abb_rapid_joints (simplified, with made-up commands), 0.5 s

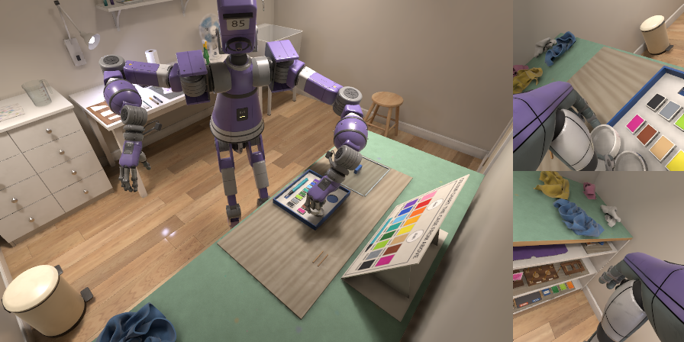R joints 85 116 -80 135 -123 52 -121, 312 -451 187, 0 0 -100, 91 -43 0, 96, tips 15 -12 123, 21 106 124, 4 106 125, -13 107 122. L joints 90 42 -87 74 109 -53 -54, 548 145 75, 1 1 -100, -27 96 0, 25, tips 15 -20 124, 15 -75 125, 7 -44 65, -10 -42 58. Torso joints 494. Base. Camera 1157 -237 854, -73 19 -65, 28 96 -3
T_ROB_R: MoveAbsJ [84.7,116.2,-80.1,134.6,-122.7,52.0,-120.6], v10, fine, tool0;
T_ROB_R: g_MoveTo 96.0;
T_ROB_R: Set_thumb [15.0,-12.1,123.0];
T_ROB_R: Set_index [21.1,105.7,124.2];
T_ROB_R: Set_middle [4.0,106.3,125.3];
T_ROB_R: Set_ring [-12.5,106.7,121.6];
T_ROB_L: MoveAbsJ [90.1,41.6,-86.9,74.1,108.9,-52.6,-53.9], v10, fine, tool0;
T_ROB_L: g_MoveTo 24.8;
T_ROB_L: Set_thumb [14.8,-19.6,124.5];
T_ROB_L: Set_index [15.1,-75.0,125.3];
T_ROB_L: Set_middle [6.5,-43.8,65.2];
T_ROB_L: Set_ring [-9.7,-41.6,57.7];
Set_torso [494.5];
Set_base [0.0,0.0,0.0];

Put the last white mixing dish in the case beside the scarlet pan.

T_ROB_R: MoveAbsJ [84.7,116.1,-80.1,134.6,-122.7,52.1,-120.6], v10, fine, tool0;
T_ROB_R: Set_thumb [14.9,-12.0,123.1];
T_ROB_R: Set_index [21.1,105.6,124.2];
T_ROB_R: Set_ring [-12.6,106.7,121.6];
T_ROB_L: MoveAbsJ [85.8,55.0,-83.6,77.8,116.5,-62.5,-75.5], v300, fine, tool0;
T_ROB_L: g_MoveTo 10.3;
T_ROB_L: Set_thumb [15.5,-27.3,123.6];
T_ROB_L: Set_index [15.8,-67.3,124.4];
T_ROB_L: Set_middle [6.5,-43.8,65.1];
T_ROB_L: Set_ring [-9.7,-41.1,58.4];
